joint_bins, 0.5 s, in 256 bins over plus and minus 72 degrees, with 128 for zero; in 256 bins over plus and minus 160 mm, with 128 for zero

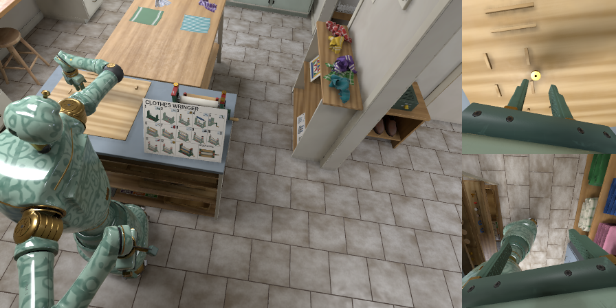R joints 123 76 -92 128 157 -132 102, 341 -331 273, 1 0 -100, 0 -100 0, 110. L joints 84 61 106 97 -50 -104 -71, -72 659 90, 0 0 -100, 82 -57 0, 40. Torso joints 337. Base. Camera 561 -538 1219, 14 53 -84, 99 -12 9

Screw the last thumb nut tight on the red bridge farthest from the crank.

128 128 128 128 128 128 128 255 126 131 133 126 126 131 127 92 128 128 128 128
